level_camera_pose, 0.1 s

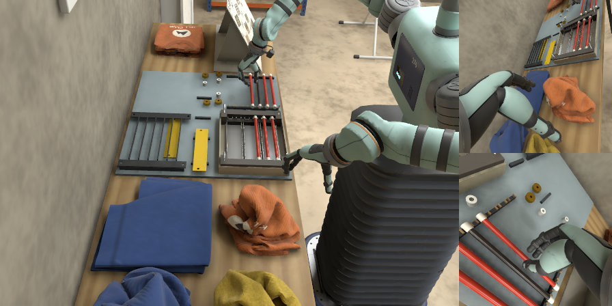R 121 870 1402, 34 94 0, -94 34 0, 13, tips 13 27 105, 20 52 105, 5 52 105. L 201 666 692, 0 100 0, 77 0 -64, 81, tips 13 10 103, 18 -89 104, 3 -90 105. Base. Camera 927, 3 66 75, 100 -5 0
R530717601534594500406534500013t500500500i500500500m500500500 L550666423500600500577500436081t500500500i500500500m500500500 B500500500

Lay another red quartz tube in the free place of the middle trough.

R530718600534594500406534500013
